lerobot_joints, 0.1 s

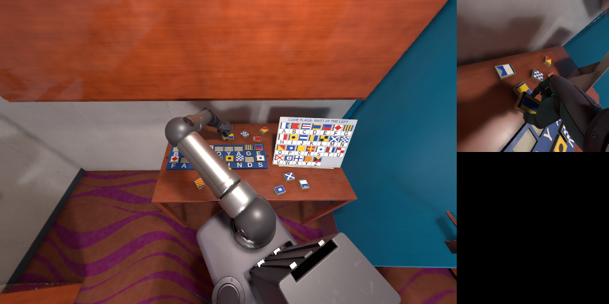R joints -14 74 -45 68 8 46 85, 637 -204 74, -1 0 -100, -5 -100 0, 23, tips 15 20 124, 16 72 125, 6 44 63, -10 41 57, -22 41 51. Torso joints 695. Base. Camera 8 118 832, 52 -29 -81, -48 -88 0
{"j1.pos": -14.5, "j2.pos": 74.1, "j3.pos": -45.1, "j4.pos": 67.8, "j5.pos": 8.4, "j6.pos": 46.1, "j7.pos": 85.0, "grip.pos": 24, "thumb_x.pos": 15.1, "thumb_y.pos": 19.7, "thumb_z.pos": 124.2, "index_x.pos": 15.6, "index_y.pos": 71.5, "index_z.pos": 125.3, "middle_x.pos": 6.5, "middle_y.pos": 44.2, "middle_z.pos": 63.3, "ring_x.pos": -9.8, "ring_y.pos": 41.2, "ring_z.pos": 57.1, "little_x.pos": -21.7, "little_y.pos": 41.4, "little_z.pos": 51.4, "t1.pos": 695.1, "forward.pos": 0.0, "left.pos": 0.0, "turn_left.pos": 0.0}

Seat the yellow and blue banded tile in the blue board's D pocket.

{"j1.pos": -15.0, "j2.pos": 63.4, "j3.pos": -41.7, "j4.pos": 90.3, "j5.pos": 2.9, "j6.pos": 22.2, "j7.pos": 67.7, "grip.pos": 8, "thumb_x.pos": 16.0, "thumb_y.pos": 32.5, "thumb_z.pos": 121.4, "index_x.pos": 17.1, "index_y.pos": 58.0, "index_z.pos": 122.3, "middle_x.pos": 6.5, "middle_y.pos": 45.0, "middle_z.pos": 62.8, "ring_x.pos": -10.7, "ring_y.pos": 42.0, "ring_z.pos": 56.4, "little_x.pos": -21.4, "little_y.pos": 41.4, "little_z.pos": 51.2, "t1.pos": 695.1, "forward.pos": 0.0, "left.pos": 0.0, "turn_left.pos": 0.0}
